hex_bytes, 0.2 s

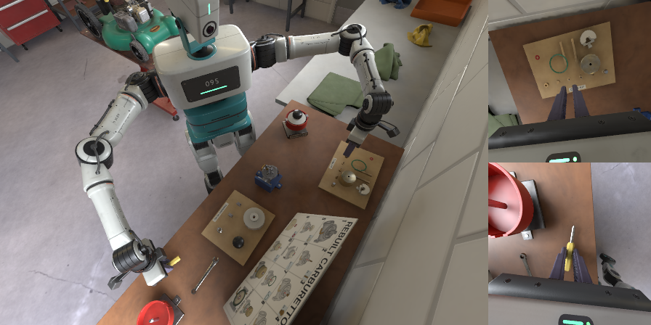R -337 838 79, 0 100 0, -59 0 81, 17. L 361 761 482, 0 100 0, -61 0 -79, 16. Base. Camera 864, -6 86 51, 100 7 0

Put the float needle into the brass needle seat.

80880387980B812800C0C800800800800800800E0E800800800
